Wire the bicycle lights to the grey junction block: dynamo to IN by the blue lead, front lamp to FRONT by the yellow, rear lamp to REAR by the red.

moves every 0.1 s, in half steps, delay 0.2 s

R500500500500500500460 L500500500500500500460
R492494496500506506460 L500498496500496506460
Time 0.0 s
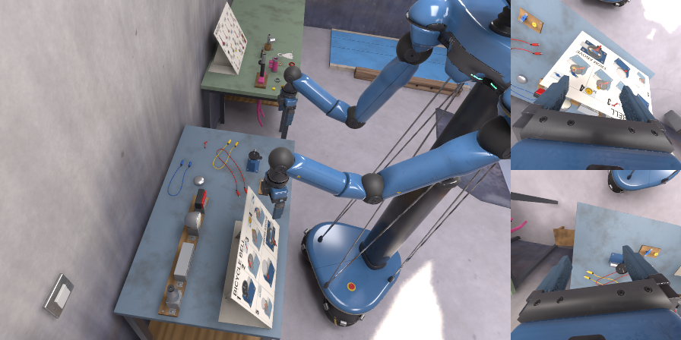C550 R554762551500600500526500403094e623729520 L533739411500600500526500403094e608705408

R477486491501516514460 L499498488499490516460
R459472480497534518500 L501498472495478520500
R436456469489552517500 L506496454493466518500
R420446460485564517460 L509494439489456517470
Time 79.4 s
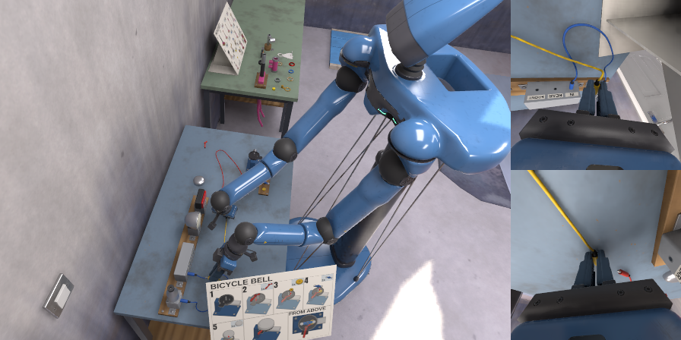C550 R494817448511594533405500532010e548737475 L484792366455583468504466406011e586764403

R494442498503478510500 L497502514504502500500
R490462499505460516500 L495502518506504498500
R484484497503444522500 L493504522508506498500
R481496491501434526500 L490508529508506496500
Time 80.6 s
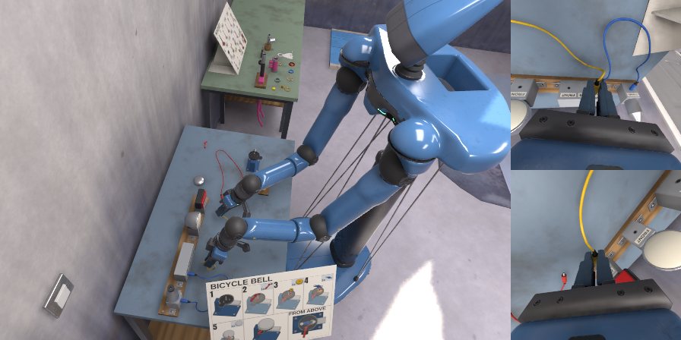C550 R484805441446583485447453430010e578766498 L478797383459590488490482402011e579761404

R497498482476438509500 L495504514504502498500
R497498486482454505500 L497502510502502498500
R500498492488470503500 L498500506502502500500
R500498496494486502500
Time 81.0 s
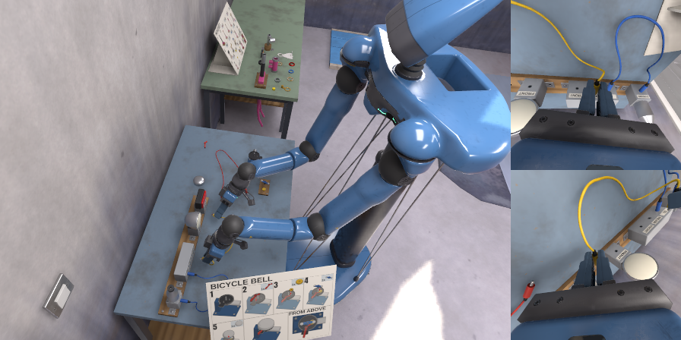C550 R483804437454574452482439423010e580767504 L477798387461592491488486402011e577760404

hold
hold
hold
hold
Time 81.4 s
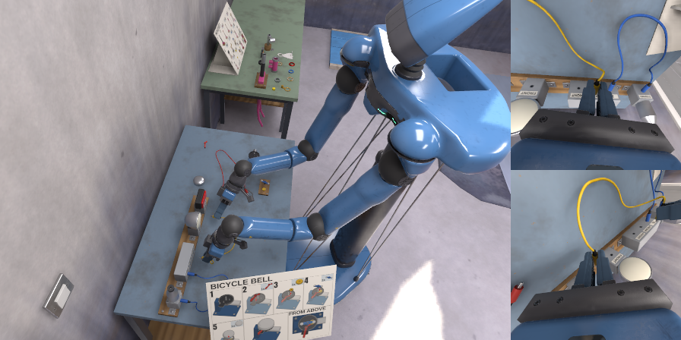C550 R483804436458572445490435424010e579767505 L476798387461592492487486402011e577760404

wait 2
R497504484 L499510510
R494508468 L497524520
R489512452 L496538530
R483514443502498500500 L494544534
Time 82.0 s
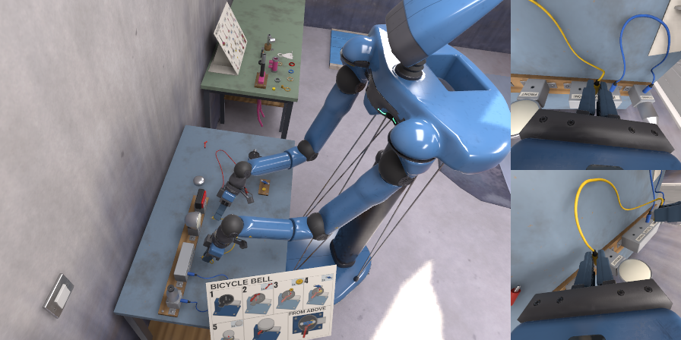C550 R482805434458572445490436424010e578767505 L476799389461592492487486402011e577760405

R475512453 L484532529
R472506469 L475518517
R471502488 L474506509
R474500497 L476502507
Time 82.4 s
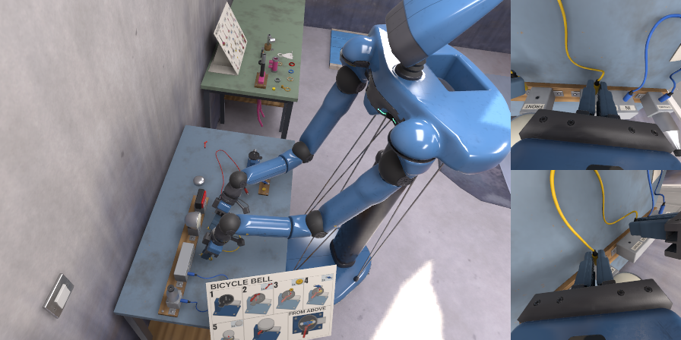C550 R478808424458572445490436424010e572763498 L473807395461592492487486402011e577760407

R476500503 L478498505
R478500505 L478498503
R478498505 L478498503
R474500505 L476498501500500500500
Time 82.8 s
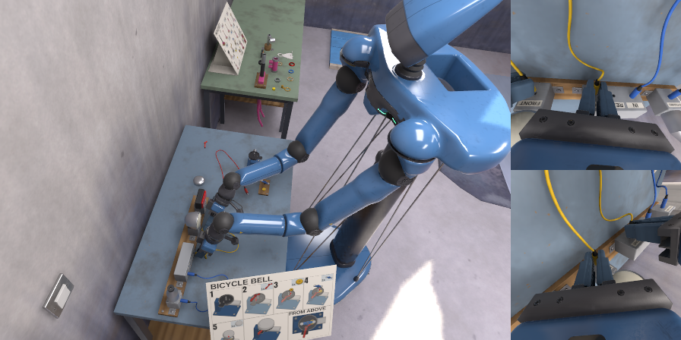C550 R472808423458572445490436424010e566760496 L468808396461592492487486402011e571757408

R468500504 L470498502
R466500504 L466498502
R472500503 L472498501
hold
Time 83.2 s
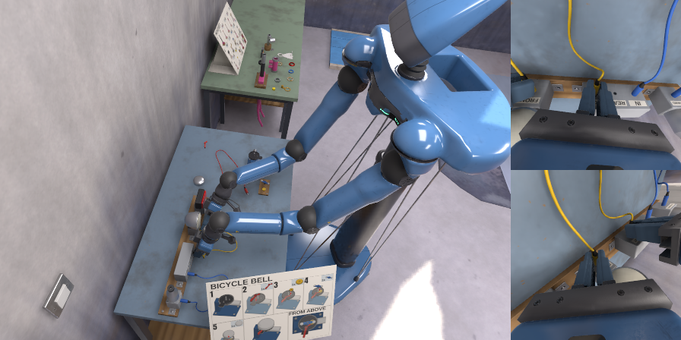C550 R470808423460573445490437423010e562758495 L466808397463593492487486402011e567754407

hold
R482500501498504504500 L480500501
R490500501 L488500501
R498500500 L496498498
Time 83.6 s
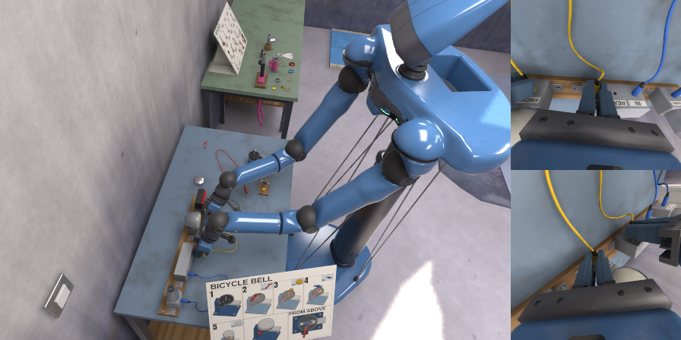C550 R470808423460573445490437423010e562757494 L466808397464593492487487402011e566753407

R504500500 L502498500
R504500502 L502498500
hold
hold
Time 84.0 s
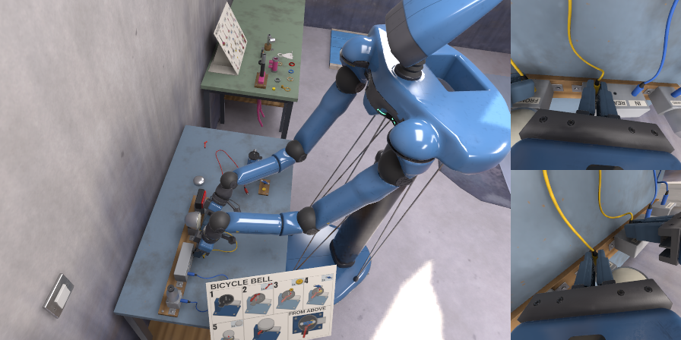C550 R470808423458572444490436424010e564759495 L466808397462592492487486402011e568756408

R502500502500500500514 L500498502500500502513
hold
L502498500
hold
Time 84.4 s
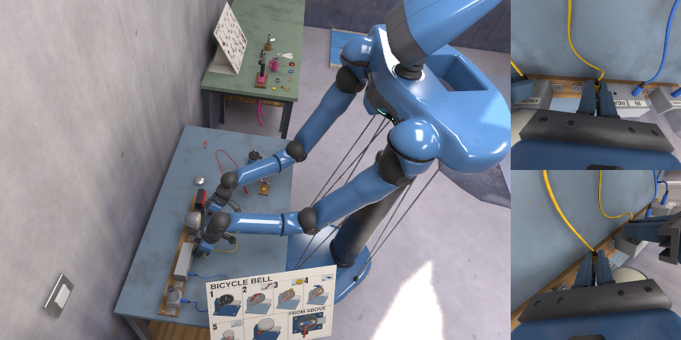C550 R470808423458572444490435424010e564759495 L466808397461592492487486402011e569756408

hold
R502498500
R504492506 L504492502
R511482513 L510476501
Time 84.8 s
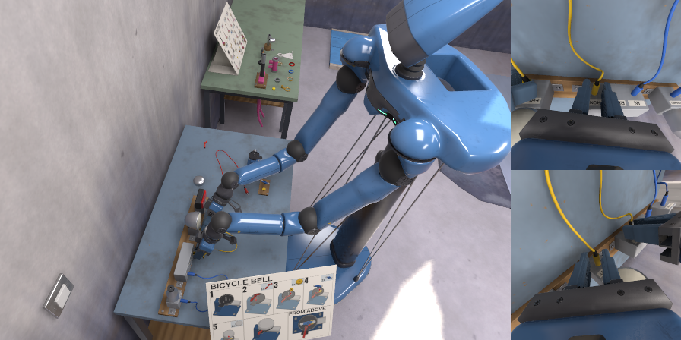C550 R471808423458572444490436424024e565759495 L467808397461592492487486402024e570756408

R521468525502496500500 L518458505500496500500
R534458538504488500500 L529444510502488498500
R540464540508474500505 L531446516506472496506
R544486534516456501500 L525464521512454493500
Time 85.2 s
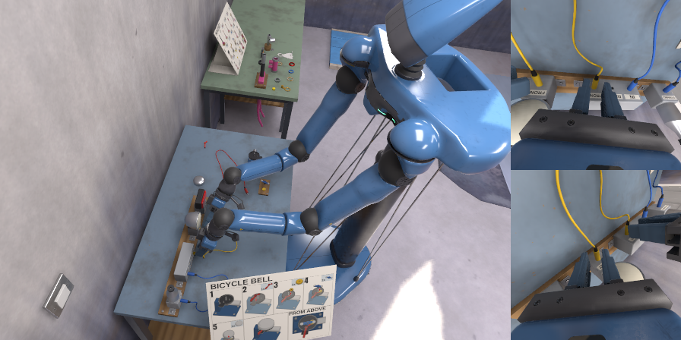C550 R474803427460573444492437423024e568761498 L470801397461592491490486401024e571757408

R544502530520440503500 L519480525516440493500
R544508528522432505500 L518484529518432493500
R546508530522428507500 L520482531518428495500
R548506532521426511500 L522482533518426497500
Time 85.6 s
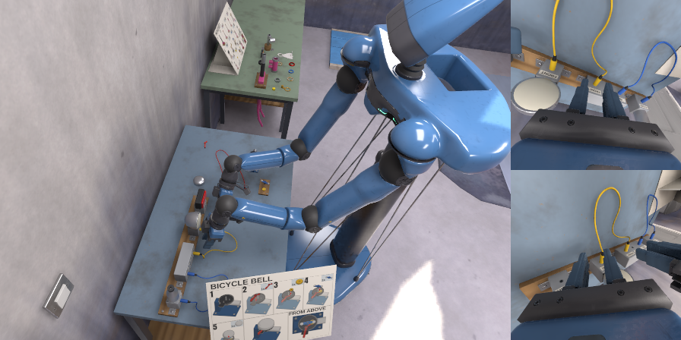C550 R484800435479579442522446418029e569763502 L476794402469594487527495404030e571757410

R548504534519426515500 L522482533520426501500
R546506534517426517500 L522480533520428505500
R544506534515426519500 L522482533518428507500
R544506534511428519500 L518482533517428509500
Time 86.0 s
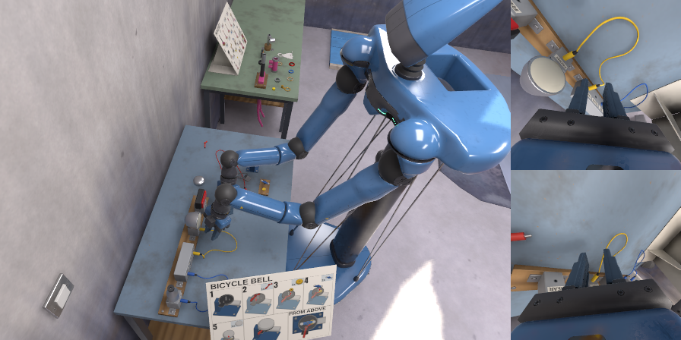C550 R494802442501587450568463437029e567762502 L480790409478597487574508433030e569756413

R542506532509430522500 L516482531517430511500
R538506530505432522500 L518484529515434511500
R531504524503444518500 L515488523511446509500
R521502517501462512500 L509490516504462508500
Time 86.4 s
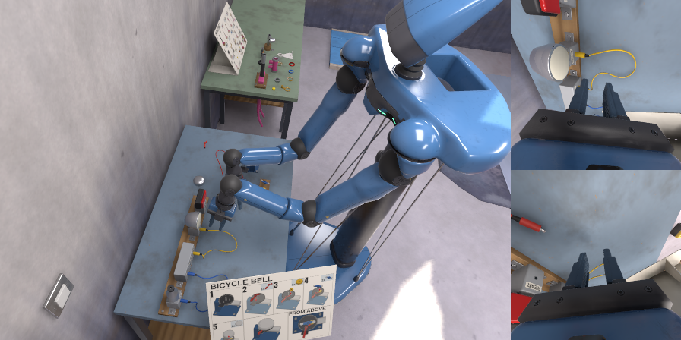C550 R504803449511591461596480481029e569763503 L484786416478597487596520482030e571757416

R513502509500480506500 L504494508502480506500
R502500502500492502500
R500500500 L500500500
hold
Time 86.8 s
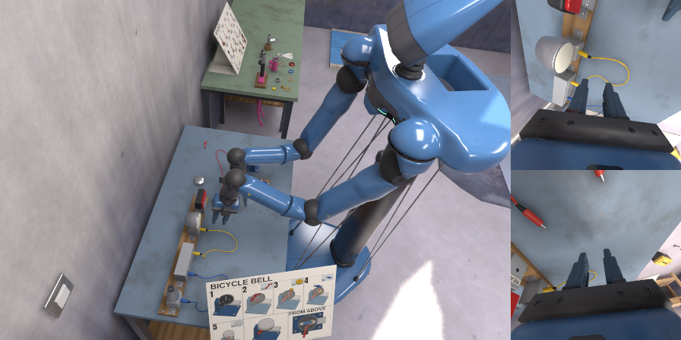C550 R508804453513593464599488506029e572765504 L486784419476596485597525506030e573758418

hold
B500497498
B499486490
B497473482
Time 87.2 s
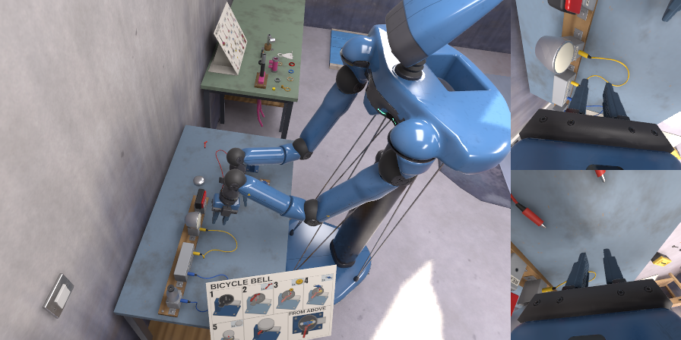C550 R508804453513592464599488506029e572765504 L486784420476596485597525506030e573758418

B496466477
B497468479
B498479486
hold
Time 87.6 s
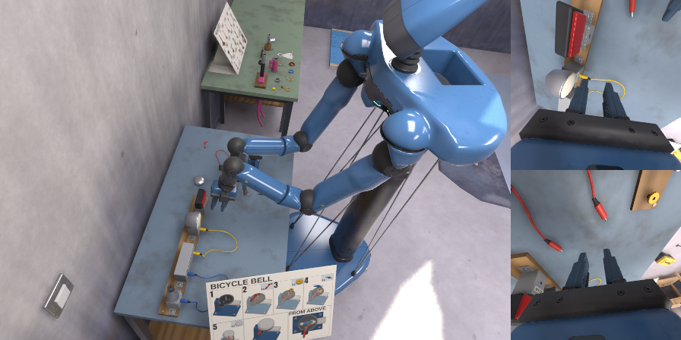C550 R506804471512593464599488501029e573765517 L483784439475596487597525501030e571758430

hold
hold
hold
hold
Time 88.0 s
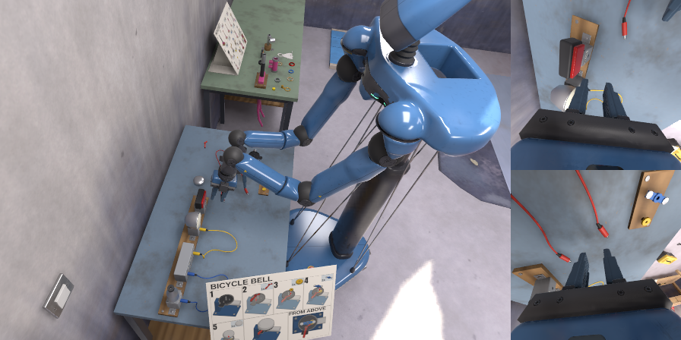C550 R506804477511592463599488499029e574765524 L482784445475596487597525499030e569758438

hold
hold
hold
hold
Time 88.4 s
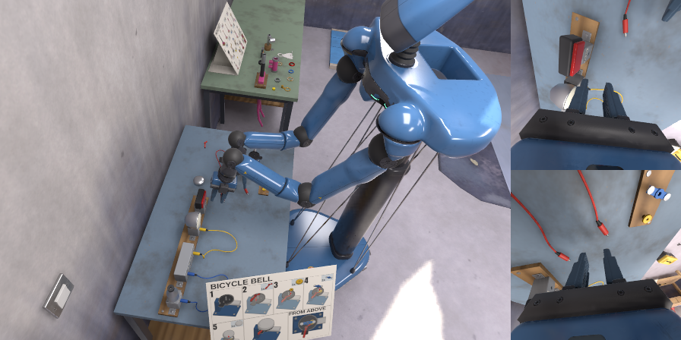C550 R506804477511592463599488499029e574765523 L482784446475596487597525499030e569758437

hold
R504500504500494502500 L502508502500494498500
R509500510498486504500 L506516508500486494500
R515502513498474508500 L513532513501474488500
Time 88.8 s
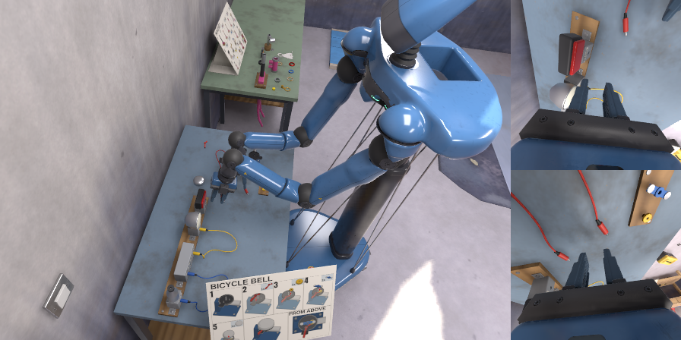C550 R506804476511593464599488500029e574765523 L482784444475596487597525500030e569758437

R521502513499462512500 L517546513503462482500
R525502513497458512500 L519552513503458480500
R525502513497460512500 L519550515505460482500
R519500511497470510500 L515536513505468488500
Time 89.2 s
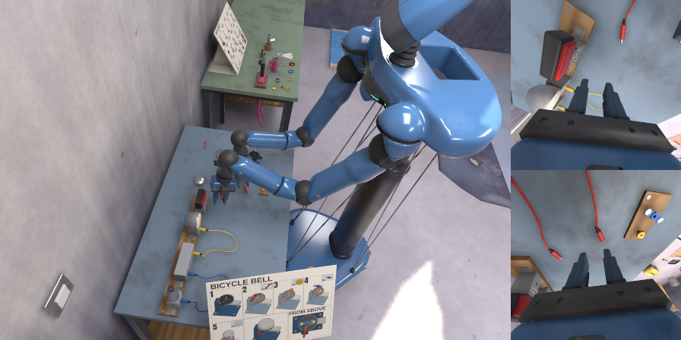C550 R510804479512593465597495522029e576766524 L485793447489598484596514522030e567757439

R510500507498480506500 L508522508504480492500
R504500502498490502500 L504508504502492496500
R502500500
L500500500
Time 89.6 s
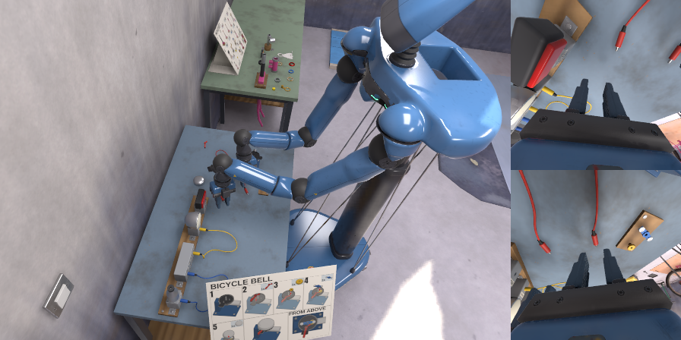C550 R513804481514593466591502542029e580767526 L488800449501599486591505542030e564755440

hold
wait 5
R500500502 L498500502
hold
R500500502
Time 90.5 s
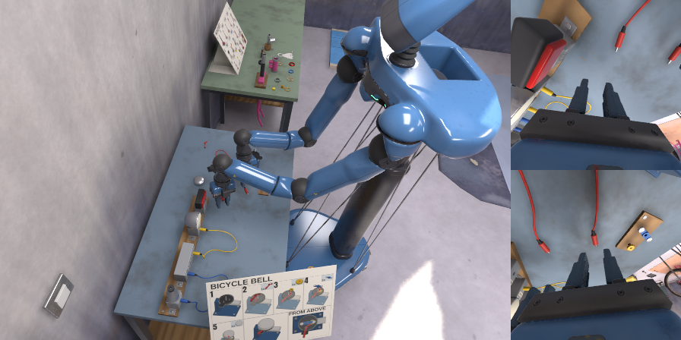C550 R514804481514593465591502542029e580767526 L488800449501599486591505542030e564754440

hold
hold
R500514502502502498500
R500530502
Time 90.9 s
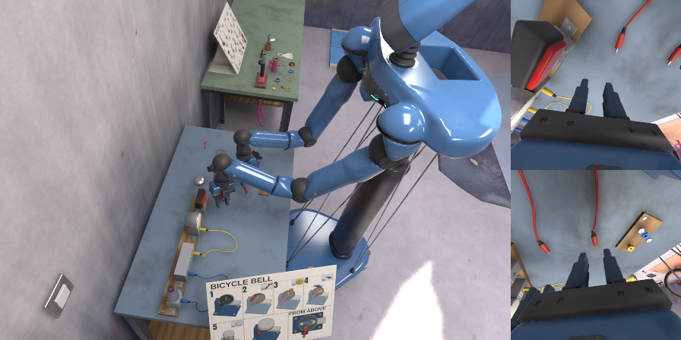C550 R513804481514593465591502542029e580767526 L488800450501599486591505542030e564754440

R498544502500504498500
R498550502500504498500
R500540502
R502526502
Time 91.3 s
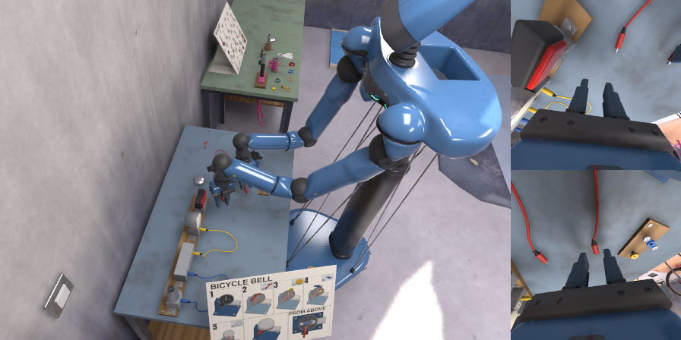C550 R513813482515593466592500540029e580767526 L488800450501599486591505542030e564754440

R500514500
R500504500
hold
R500502500500500500471
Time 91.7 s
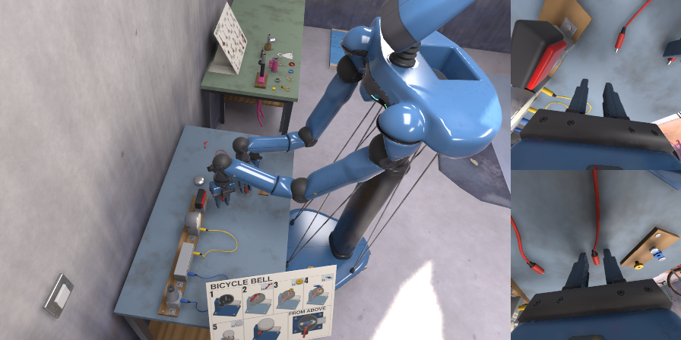C550 R513817482515593466592500540029e580767526 L488800450501599486591505542030e564754440

L500500502
hold
hold
hold
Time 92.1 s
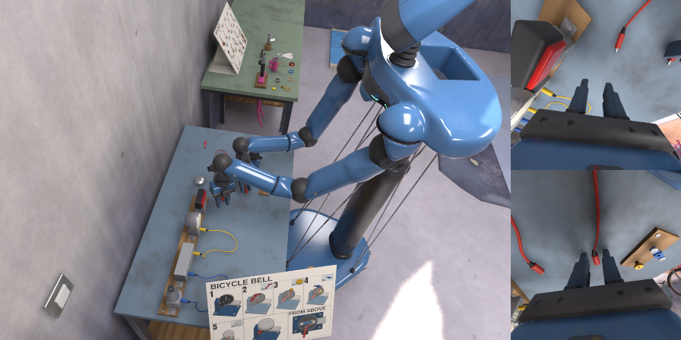C550 R513817482515593466592500540018e580767526 L488800450501599486591505542030e564754440

hold
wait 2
R500484500 L498502508
R498462502500500502500 L499504520500502498500
R495430516499500512500 L500508538500504496500
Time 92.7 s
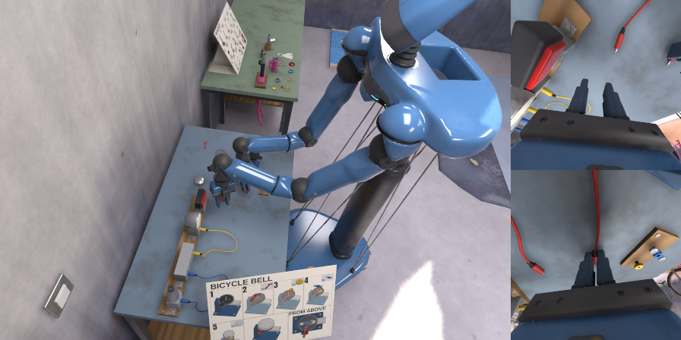C550 R513817482515593466592500540010e580767526 L488800450501599486591505542030e564754440

R492406534497500522500 L501514554498504494500
R491400553494500532500 L501514560498506494500
R487406561492500538500 L501514558500506496500
R489430549494500532500 L498510544500504498500
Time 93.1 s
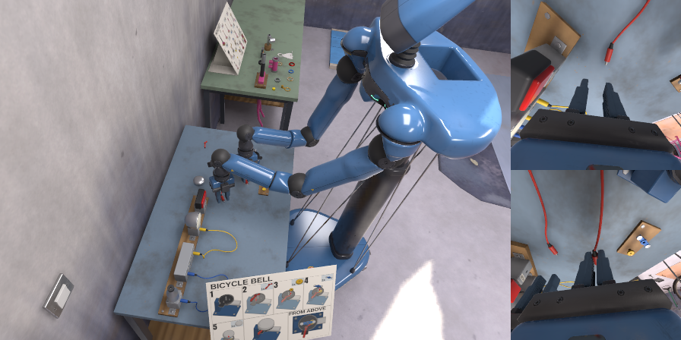C550 R512800487503593464591512539010e583768528 L488803459505599485592502539030e562752444

R493456528497500520500 L499506526500502498500
R497480512 L499502512
hold
R498500498500498502500
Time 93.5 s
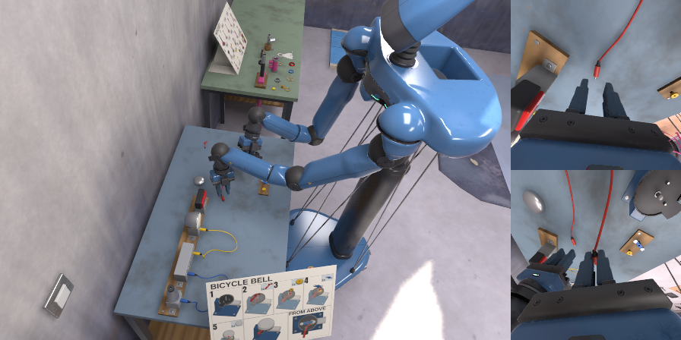C550 R510787496484590461587532538010e589770532 L488805468506599484593500537030e559748449

R500500500
R502500502500500500500
hold
hold
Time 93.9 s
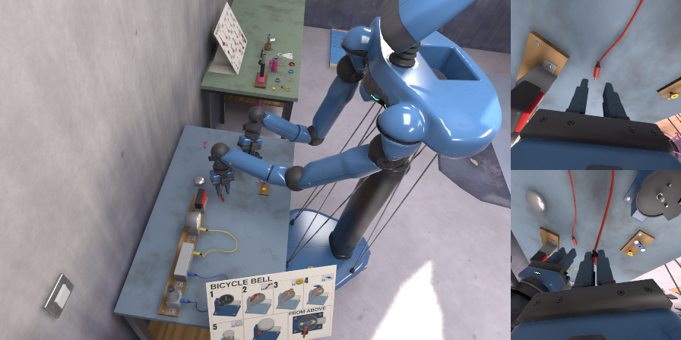C550 R510787496484590461586533539010e589770532 L487805468506599484593500537030e559748449

hold
L498510504
L496522508500498500500
R500498500 L497532510498496500500
L497538510
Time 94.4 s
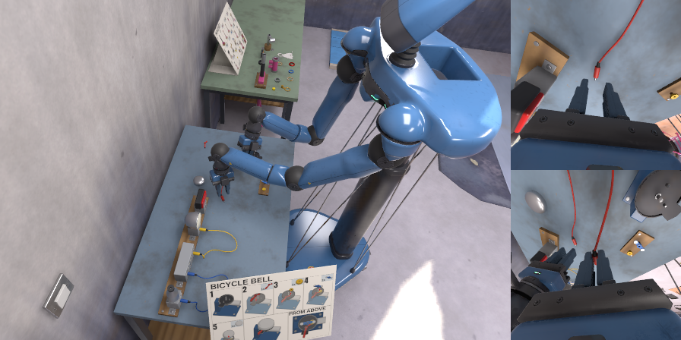C550 R510787496484590461586532539010e589770532 L487806468506599484593500537030e558748449

L498536506500498500500
L500528502
L500522500
L500518500
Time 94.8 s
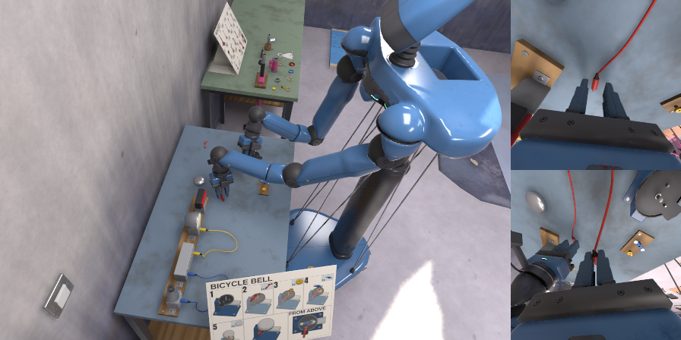C550 R510787497484590461586532539010e589770532 L487814470507598483592500539030e556745451

L500510500
R500500500
hold
L500502500500500500470
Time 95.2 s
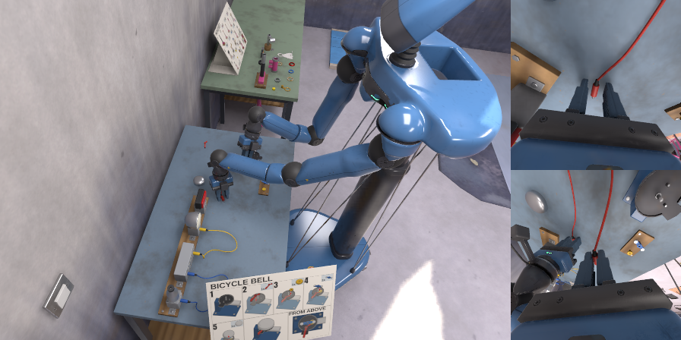C550 R510786496484590461586532539010e589770532 L487817470507598484592500539030e556745451

hold
hold
hold
hold
hold
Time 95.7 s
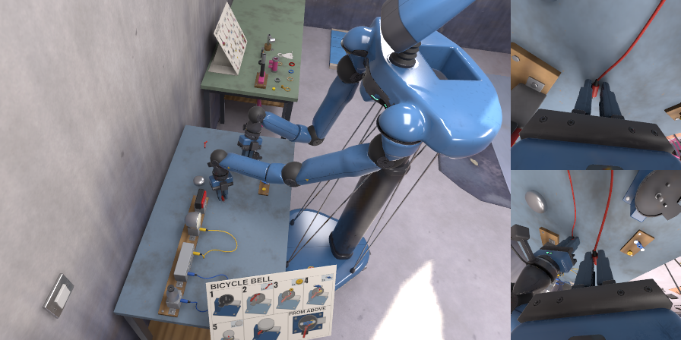C550 R510787496484590461586532539010e589770532 L487817470507598484592500539012e556745451

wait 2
R498488498498504502500 L500484498
R494472494496510506500 L500462498
R489448489493516512500 L496430492500504508500
R487426485491524517500 L493404486501508518500
